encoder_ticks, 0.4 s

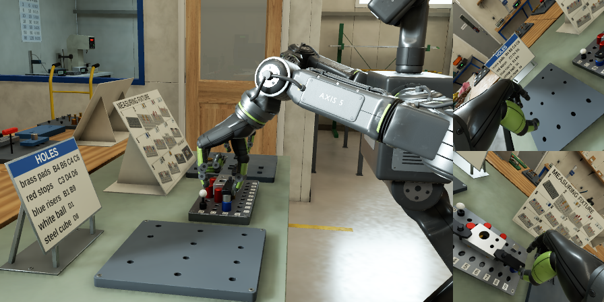R joints 113 37 -108 123 66 -75 91, 452 -99 115, 0 0 -100, 100 1 0, 23, tips 15 20 124, 15 74 126, 6 43 74, -10 40 66, -22 39 59. L joints 83 89 -66 117 85 -70 20, 423 385 156, 0 0 -100, -99 17 0, 28, tips 15 -17 124, 15 -77 125, 6 -43 75, -10 -40 66, -22 -39 60. Torso joints 411. Base. Camera 296 1172 399, 14 -96 -22, -99 -15 2
3336,2472,821,3451,2795,1196,3081,23,15,20,124,15,74,126,6,43,74,-10,40,66,-22,39,59,2991,3062,1291,3382,3018,1256,2273,28,15,-17,124,15,-77,125,6,-43,75,-10,-40,66,-22,-39,60,411,0,0,2048

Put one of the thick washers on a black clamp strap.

3336,2472,821,3451,2794,1196,3082,71,16,-13,123,15,106,124,6,44,73,-10,40,66,-21,39,59,2991,3062,1291,3382,3018,1256,2272,28,15,-17,124,16,-78,125,6,-43,75,-10,-40,66,-21,-39,60,411,0,0,2048
